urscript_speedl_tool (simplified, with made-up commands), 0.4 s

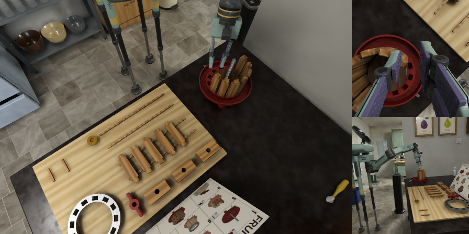R 146 528 451, -5 95 -32, -99 0 17, 25. Base. Camera 1551, 0 91 41, 100 0 0

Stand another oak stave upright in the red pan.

speedl(in_tool([0.080, 0.170, 0.197, 0.40, 0.80, -0.70]), a=5)
rq_move(202)
set_base([0.000, 0.000, 0.000])
